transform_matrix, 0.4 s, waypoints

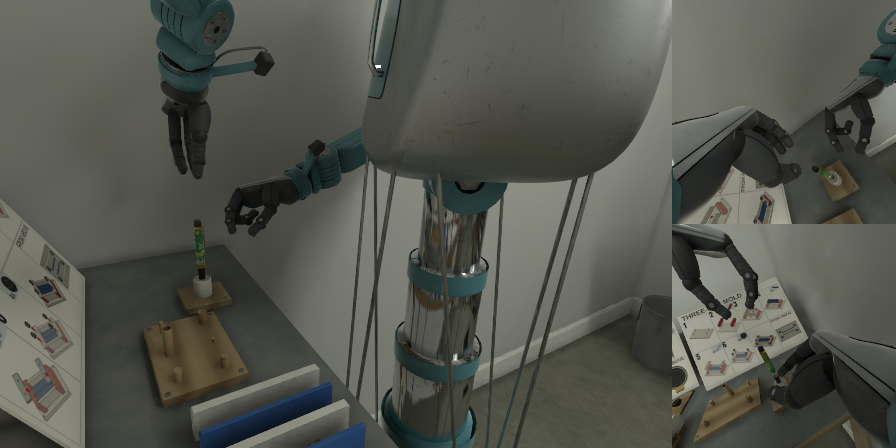R 341 -16 913, 5 89 -46, 100 -6 0, 9, tips 15 30 124, 15 64 125, 7 43 74. L 397 38 1026, 0 0 -100, -65 76 0, 25, tips 15 -27 124, 24 -67 125, 6 -67 125. Base. Camera 136 626 1157, 7 -94 -33, -100 -9 3
right matrix: 0.023 0.998 0.053 0.341 0.455 -0.057 0.889 -0.016 0.890 0.004 -0.455 0.913; gripper: 0.009; thumb: 0.015 0.030 0.124; index: 0.015 0.064 0.125; middle: 0.007 0.043 0.074
left matrix: -0.756 -0.654 -0.004 0.397 -0.654 0.756 -0.002 0.038 0.004 0.002 -1.000 1.026; gripper: 0.025; thumb: 0.015 -0.027 0.124; index: 0.024 -0.067 0.125; middle: 0.006 -0.067 0.125
base: 0.000 0.000 0.000

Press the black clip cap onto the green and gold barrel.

done
